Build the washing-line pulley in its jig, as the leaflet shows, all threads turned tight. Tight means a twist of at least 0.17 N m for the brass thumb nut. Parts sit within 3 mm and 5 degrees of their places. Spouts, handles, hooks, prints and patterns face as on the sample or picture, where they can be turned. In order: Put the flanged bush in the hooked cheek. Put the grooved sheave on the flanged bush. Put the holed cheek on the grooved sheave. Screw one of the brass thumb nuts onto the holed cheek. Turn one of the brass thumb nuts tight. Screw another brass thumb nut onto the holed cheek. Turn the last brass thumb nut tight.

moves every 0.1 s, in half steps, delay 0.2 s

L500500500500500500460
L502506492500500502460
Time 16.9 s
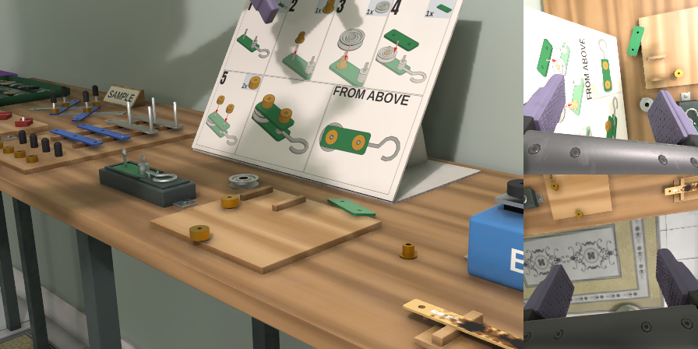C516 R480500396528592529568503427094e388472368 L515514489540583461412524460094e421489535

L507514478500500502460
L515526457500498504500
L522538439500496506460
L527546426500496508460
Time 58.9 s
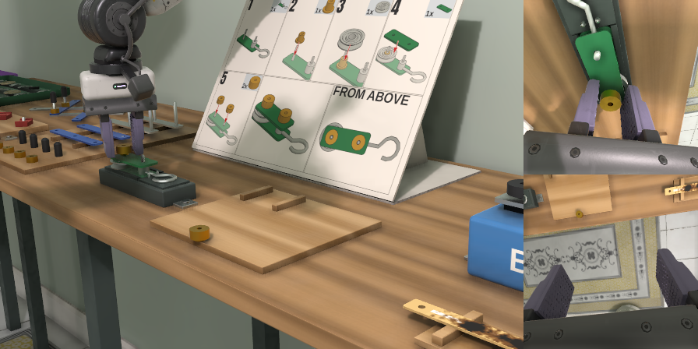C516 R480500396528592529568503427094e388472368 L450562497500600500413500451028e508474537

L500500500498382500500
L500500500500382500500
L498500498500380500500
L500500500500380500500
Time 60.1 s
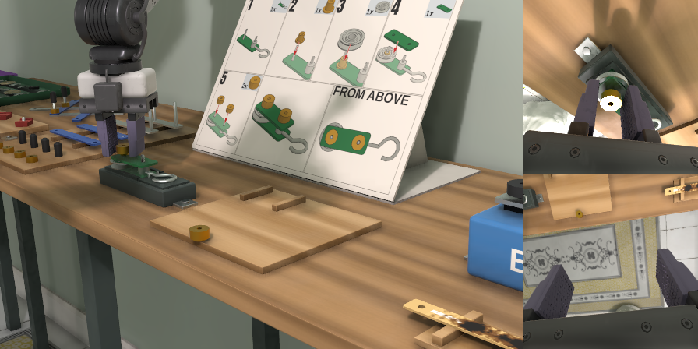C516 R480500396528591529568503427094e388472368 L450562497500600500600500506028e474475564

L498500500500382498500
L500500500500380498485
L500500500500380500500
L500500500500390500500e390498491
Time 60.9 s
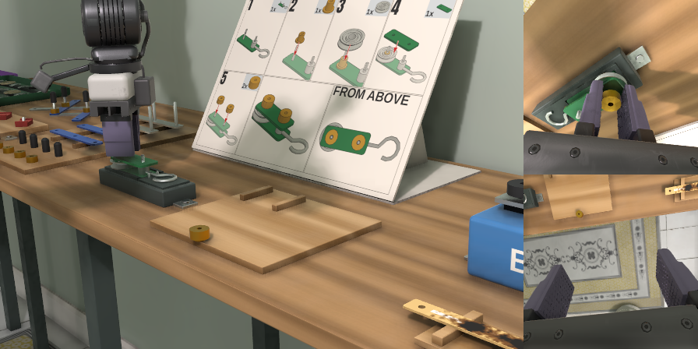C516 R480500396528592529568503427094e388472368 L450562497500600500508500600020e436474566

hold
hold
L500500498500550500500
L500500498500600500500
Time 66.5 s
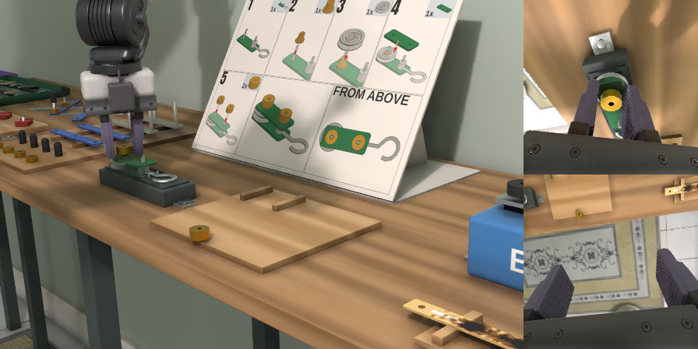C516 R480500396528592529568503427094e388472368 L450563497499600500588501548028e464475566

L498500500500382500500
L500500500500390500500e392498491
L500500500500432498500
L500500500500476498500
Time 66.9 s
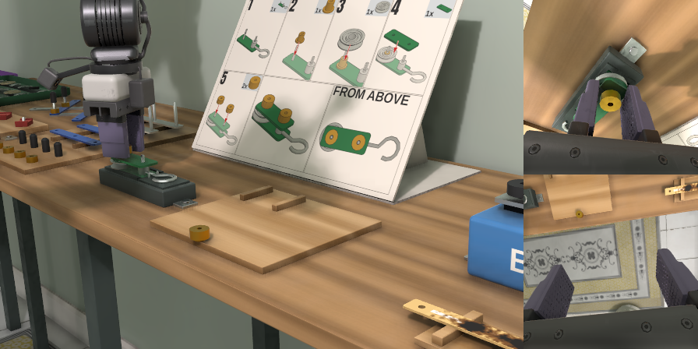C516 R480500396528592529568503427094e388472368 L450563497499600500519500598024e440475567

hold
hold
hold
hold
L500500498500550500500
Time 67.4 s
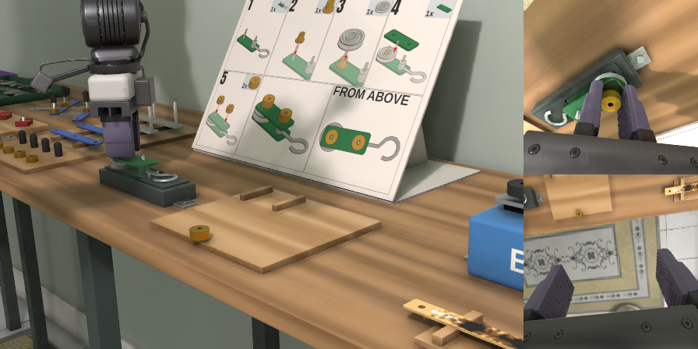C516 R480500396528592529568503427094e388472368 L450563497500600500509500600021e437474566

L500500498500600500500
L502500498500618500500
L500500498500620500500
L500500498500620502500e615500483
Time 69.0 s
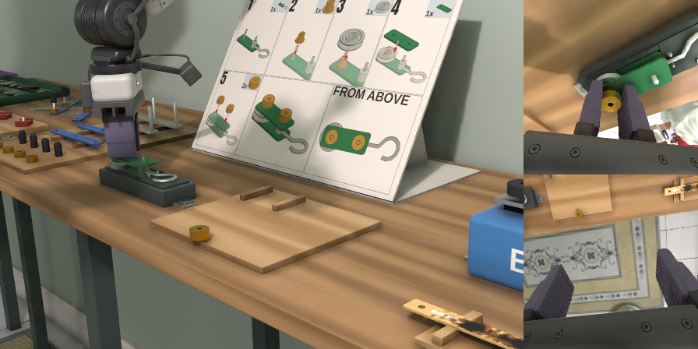C516 R480500396528592529568503427094e388472368 L450563497500600500479500402021e500474546

L498500500500618500500
L500500498500618500500
L500500498500618500500
L500500500500620500500e534498436
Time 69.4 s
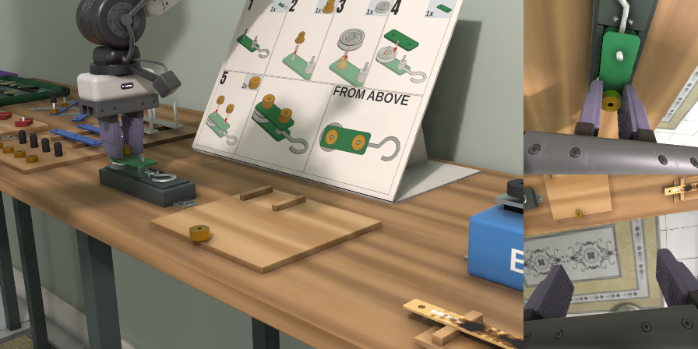C516 R480500396528592529568503427094e388472368 L450563497500600500411500455021e508474536

L500500500500620500500
L500500498500620500500
L500500498500620500500
L500500498500618500500
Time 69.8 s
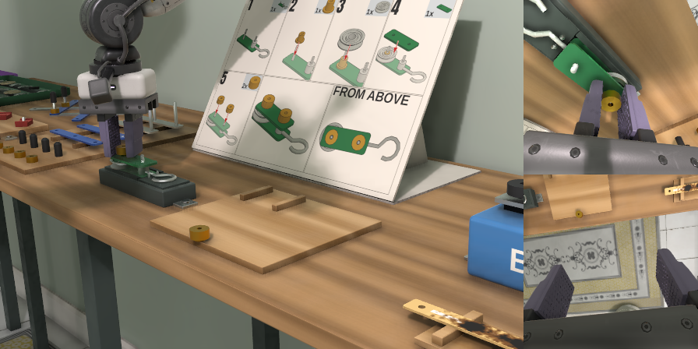C516 R480500396528592529568503427094e388472368 L450563497500600500409500542021e515473522

L500500498500610500510
L500500498500574500507
L500500498500534500500
L500500498500506500500
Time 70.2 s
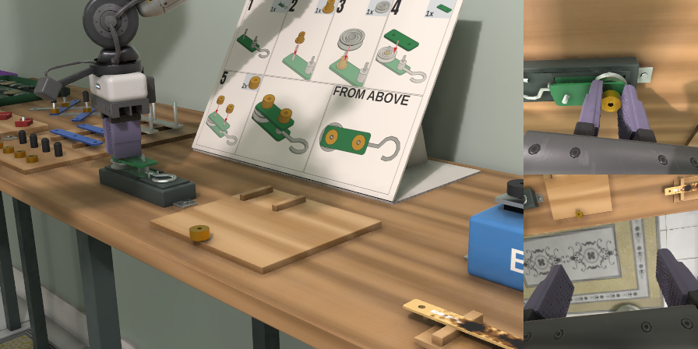C516 R480500396528592529568503427094e388472368 L450563497500600500463500593021e518472507

L498500500500484500500
L498500502500442500500
L500500502500402500500
L500500502500384500500
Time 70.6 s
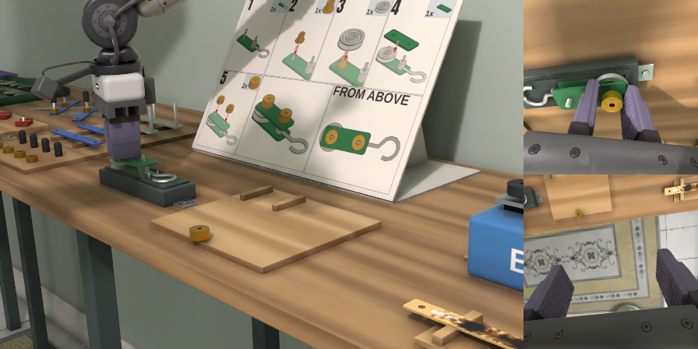C516 R480500395528592529568503427094e388472368 L450563497500600500441500581028e518472510

L500500500500380500500
L500500500500380500500
L500500500498380500500
L500500500498382498500
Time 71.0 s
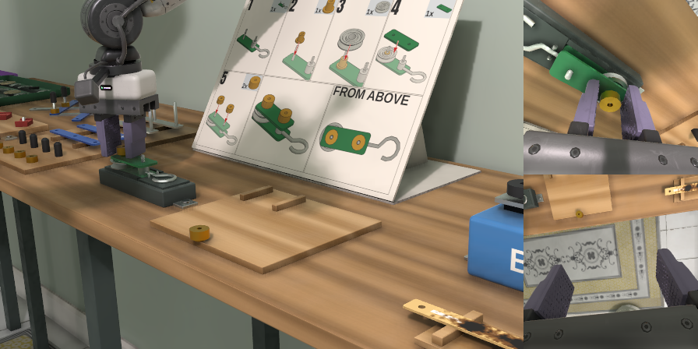C516 R480500396528592529568503427094e388472368 L450563497500600501401500516028e513473526

L500500500500382500500
L500500500500380500500
L500500500500380500500
L498500500500382500500
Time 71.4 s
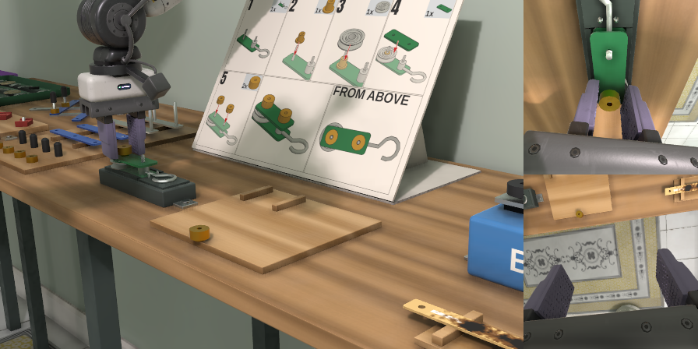C516 R480500396528592529568503427094e388472368 L450563497500600500426500433028e506474539

L500500500500382498500
L500500500500382498500
L500500500498382500500
L500500500498380500500
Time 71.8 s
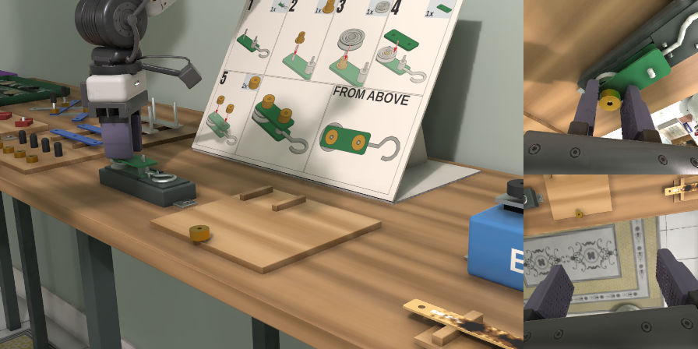C516 R480500396528592529568503427094e388472368 L450563497500600501506501400028e497474549

L498500500500380500500
L498500500500382500500
L500500500500382500500
L500500500500380498500
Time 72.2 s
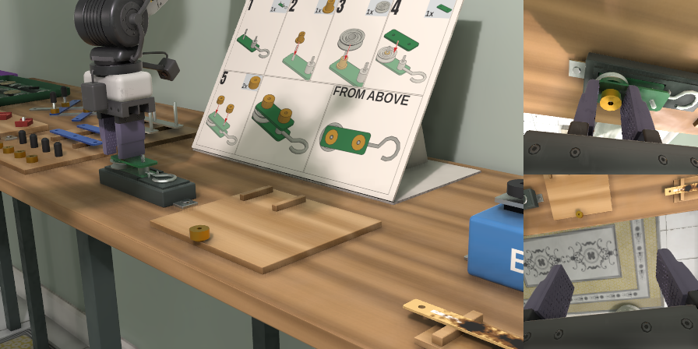C516 R480500396528592529568503427094e388472368 L450563497500600500582500442028e486475558

L498500500500382498500
L498500500500382500500
L500500500500382500500
L500500500500380500500e403498518
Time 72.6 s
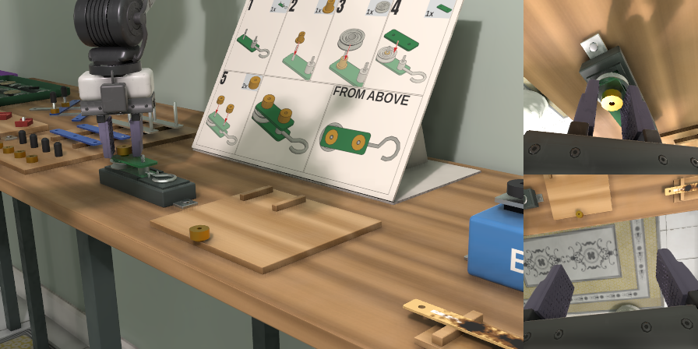C516 R480500396528592529568503427094e388472368 L450563497500600500596500527028e469475565

L498500500500382498485
L500500500500382498500
L500500500500390498500
L500500500500432498500e432498492
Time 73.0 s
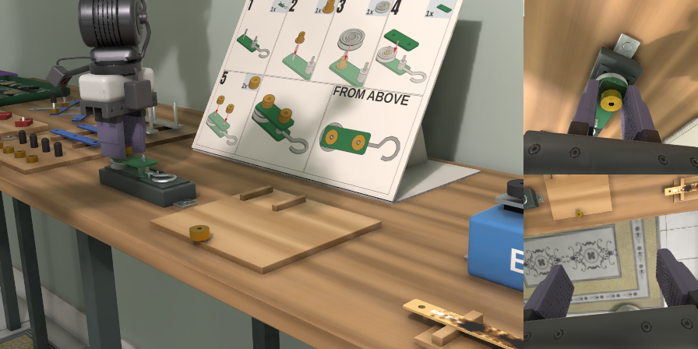C516 R480500396528592529568503427094e388472368 L450563497500600500529500596028e446475567

L500500500500476500500
hold
hold
hold
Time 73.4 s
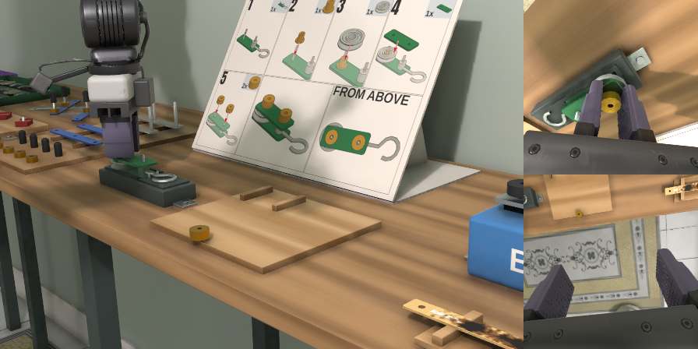C516 R480500396528592529568503427094e388472368 L450563497500600500508500600020e437474566

L500500500500500498492
hold
hold
L500500498498550500500
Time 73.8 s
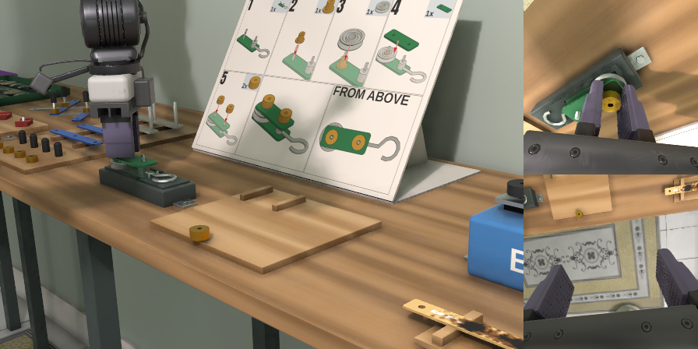C516 R480500396528592529568503427094e388472368 L450563497500600500508500600020e437474566

L500500498500600500500
L502500498500620500500
L502500498500620502500
L502500498500620502500
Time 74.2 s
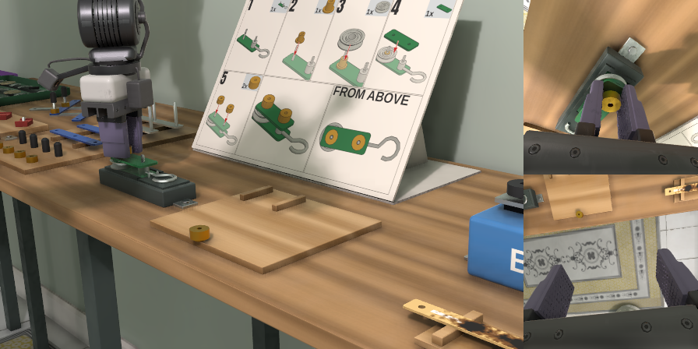C516 R480500396528592529568503427094e388472368 L450563497500600500571500571020e453475567

L500500498500620500500
L500500498500620500500
L500500496500620500500
L500500496500620500500
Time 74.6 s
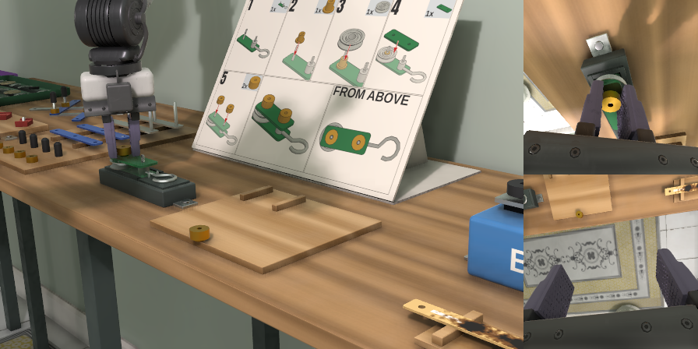C516 R480500396528592529568503427094e388472368 L450563497500600500600500501020e475475563

L498500498500620500500
L498500498500620500500
L498500498500620502500
L498500498500618502500
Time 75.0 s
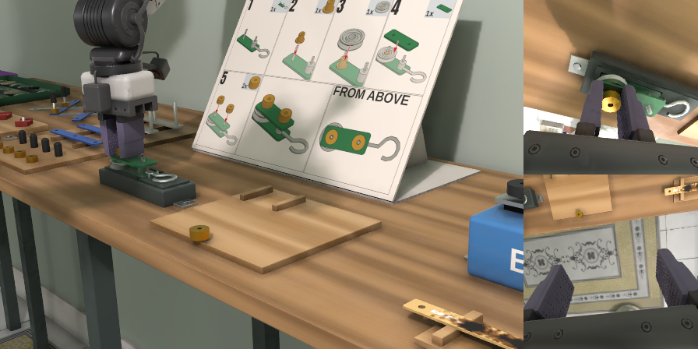C516 R480500396528592529568503427094e388472368 L451563497500600500554500416020e489475555

L498500498500618500500e551498453
L496500498500620500500
L498500500500620500500
L498500500500620500500
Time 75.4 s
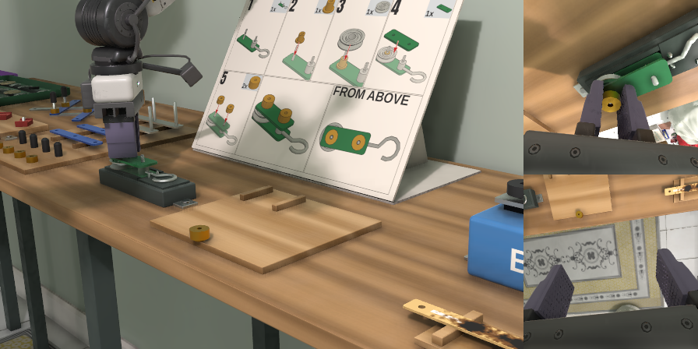C516 R480500396528592529568503427094e388471368 L450563497500600500479500402020e500474546

L498500500500618500500
L498500500500618500500
L500500500500620500500
L500500500500620500500
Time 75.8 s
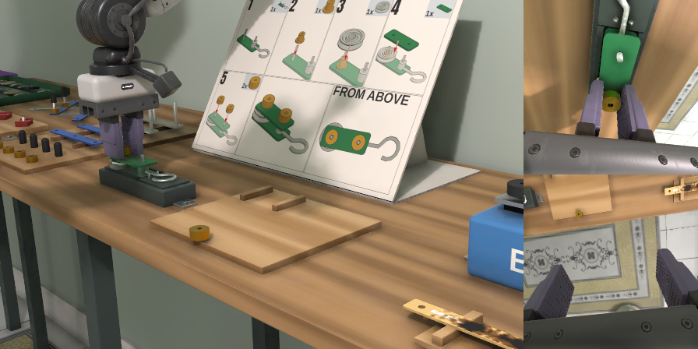C516 R480500396528592529568503427094e388471368 L450563497500600500406500465020e508474535

L500500500500620500500
L500500500500618500500
L500500500500618500500
L500500500500618500500
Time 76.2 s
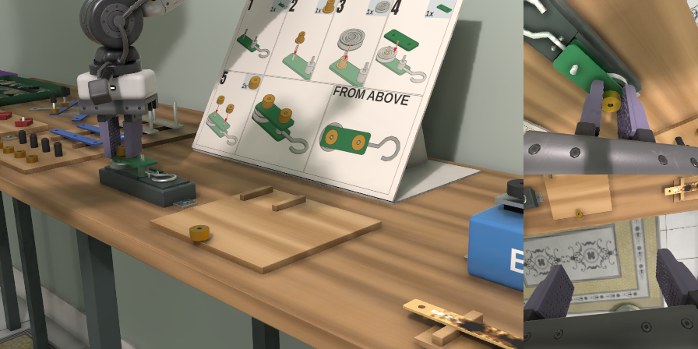C516 R480500396528592529568503427094e388471368 L450563497500600500409500542020e515473522

L500500498500612500510
L502500498500576498508
L502500498500534500500
L500500498500504500500
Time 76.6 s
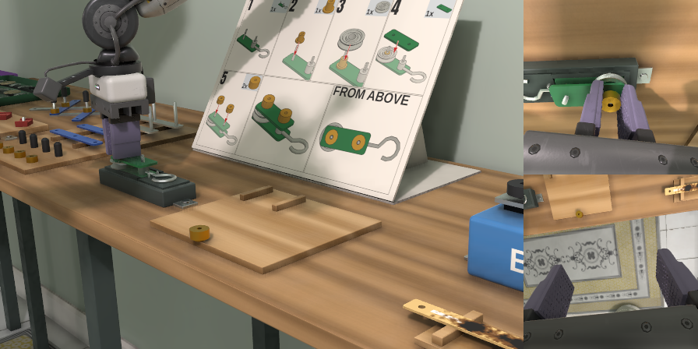C516 R480500396528592529568503427094e388471368 L450563497500600500463500593020e518472507

L500500498500484500500
L498500500500446500500
L500500502500410500500
L500500504500392500500
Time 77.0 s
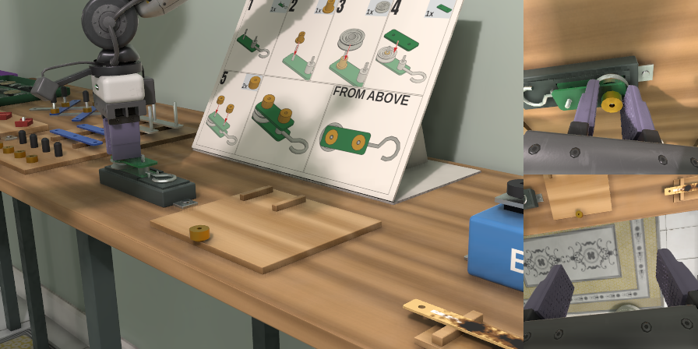C516 R480500395528592529568503427094e388471368 L450563497500600500450500587028e518472510

L500500500498390500500
L500500498498392500500
L500500500500392500500
L500500502500390500500
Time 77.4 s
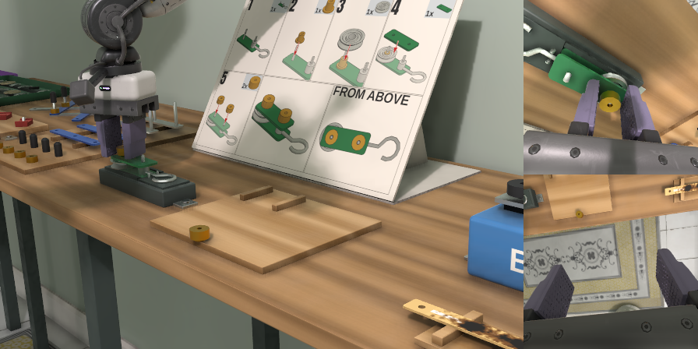C516 R480500396528592529568503427094e388471368 L450563497500600500401500514028e513473525

L500500500500390500500
L500500500500392500500
L500500500500392498500
L500500500500390498500
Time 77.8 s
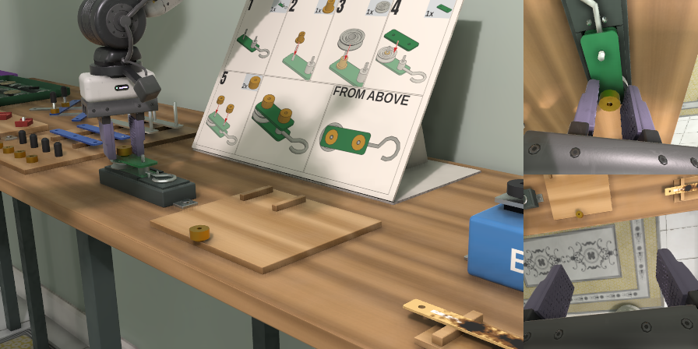C516 R480500396528592529568503427094e388471368 L450563497500600500422500437028e507474537

L500500500498390500500
L500500500498390500500
L500500500500392500500
L498500500500392500500
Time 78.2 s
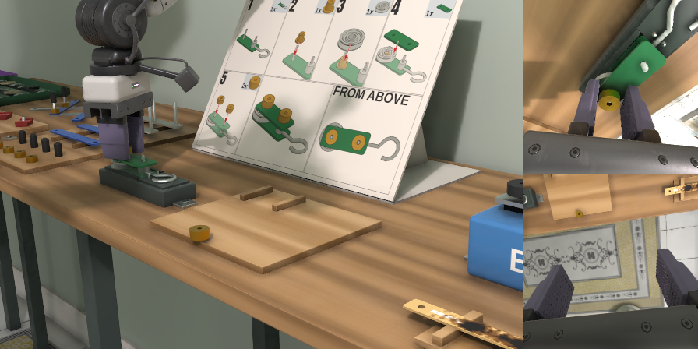C516 R480500396528591529568503427094e388471368 L450563497500600500494500400028e499474547

L500500500500390500500
L500500500500390500500
L500500500500390500500
L498500500500392498500e450502531
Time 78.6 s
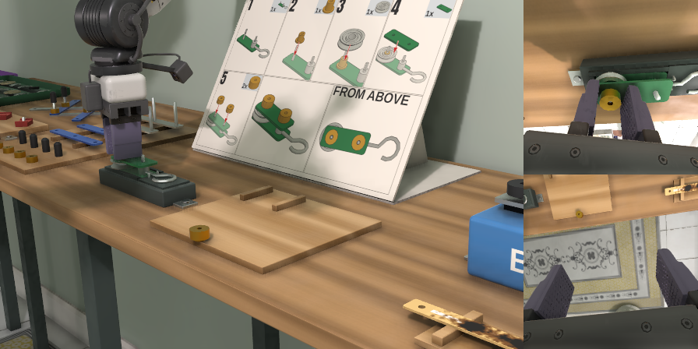C516 R480500396528592529568503427094e388471368 L450563497500600500561500421028e490474555

L498500500500392498485
L500500500500390500500
L500500502500398500500
L500500500500436500500
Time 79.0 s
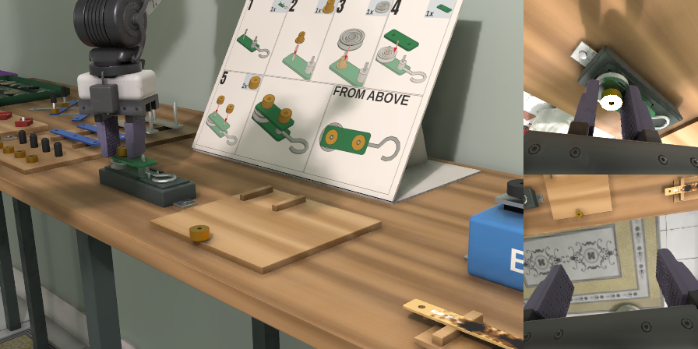C516 R480500396528592529568503427094e388471368 L450563497500600500600500491028e477475562

hold
hold
hold
hold
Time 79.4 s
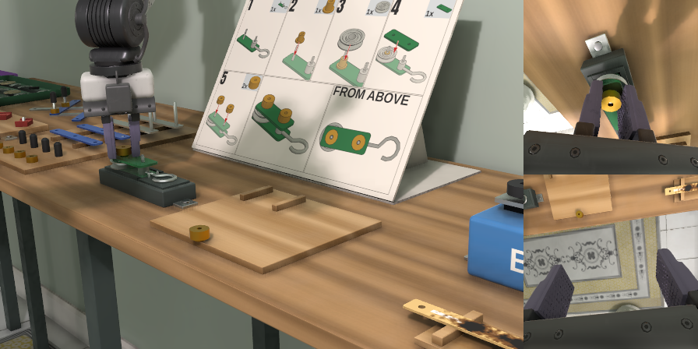C516 R480500396528592529568503427094e388471368 L450563497500600500598500519021e472475564

hold
L500500498498550500500
L500500498498598500500
L500500498500616500500
L500500498500618500500
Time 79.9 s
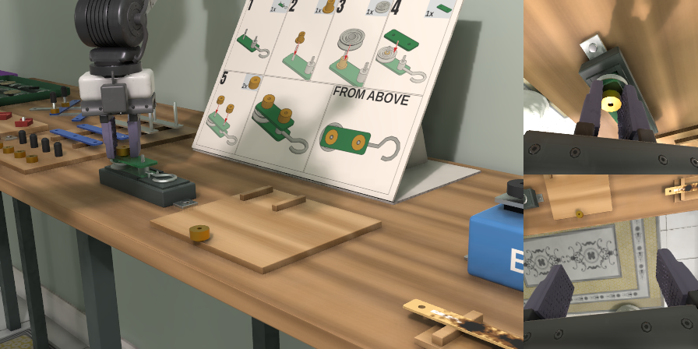C516 R480500396528592529568503427094e388471368 L450563497500600500599500484021e479475561

L500500498500618500500
L500500498500620500500
L498500500500620500500
L498500500500618500500
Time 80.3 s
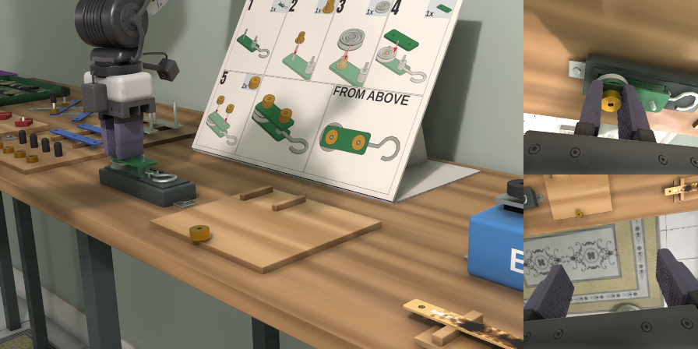C516 R480500396528592529568503427094e388471368 L450563497500600500540500408021e492475553

L498500500500618500500
L498500500500618500500
L498500500500618500500
L500500500500618500500
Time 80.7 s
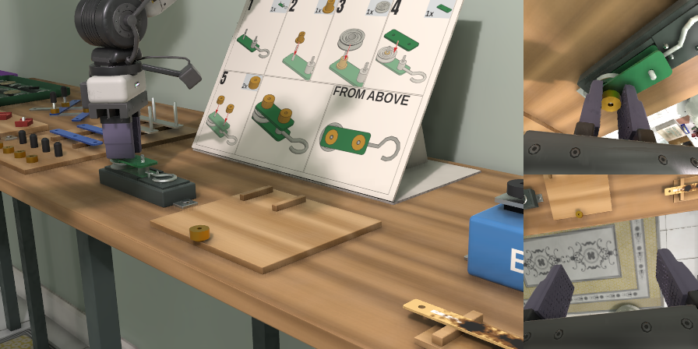C516 R480500396528592529568503427094e388471368 L450563497500600500464500407021e501474544

L500500498500620502500
L500500496500620502500
L500500498500618500500
L498500498500610500500
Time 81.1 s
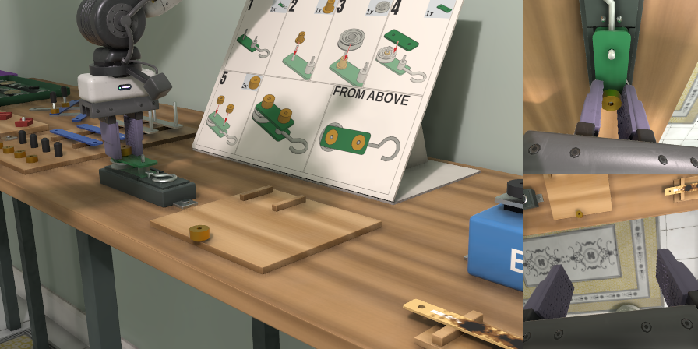C516 R480500396528592529568503427094e388471368 L450563497500600500402500479021e509473534

L498500498500570500500
hold
hold
hold
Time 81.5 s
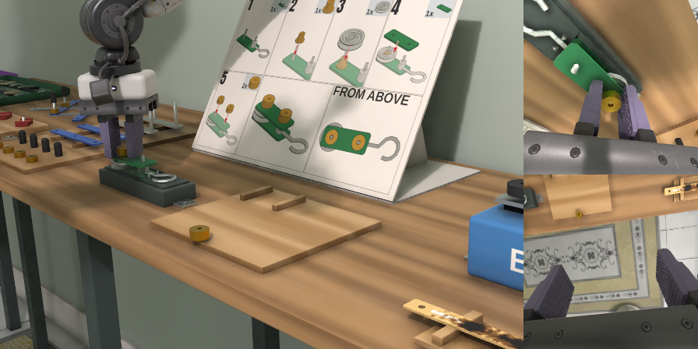C516 R480500396528592529568503427094e388471368 L450563497500600500402500521021e513473526

L500500500500528500500
L500500500500550500500
L500500500500538500500
L500500500
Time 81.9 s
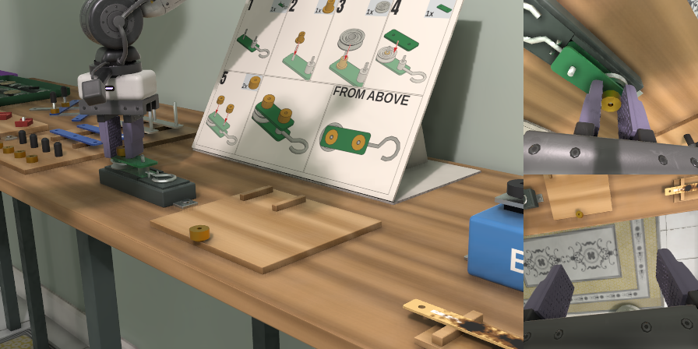C516 R480500395528592529568503427094e388471368 L450563497500600500409500542020e514473523

hold
hold
L500500500500542500500e510500465
L500500500500578500500
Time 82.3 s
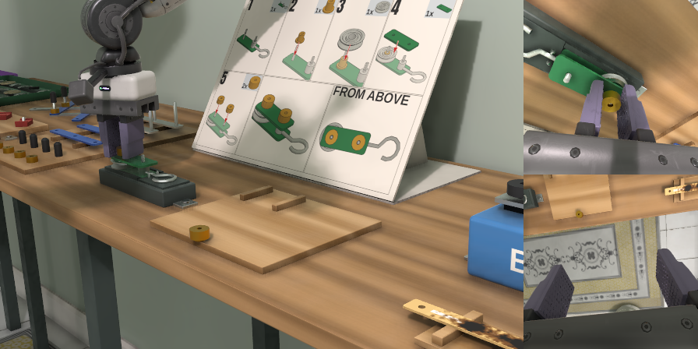C516 R480500396528592529568503427094e388471368 L450563497500600500410500544020e514473522

L500500498500560500500
L500500500
hold
hold
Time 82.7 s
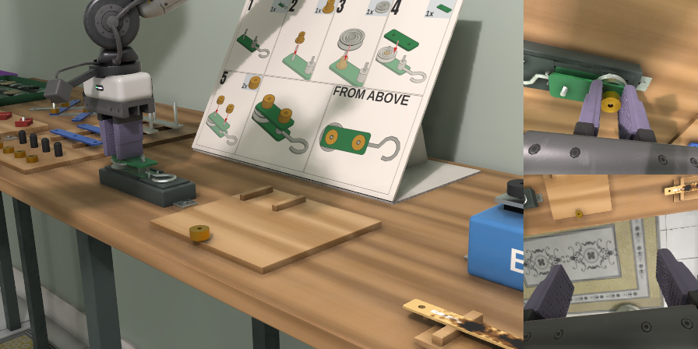C516 R480500396528592529568503427094e388472368 L450563497500600499433500574021e517472514

L502500500502502500510
L502500500502502500509
hold
hold
hold
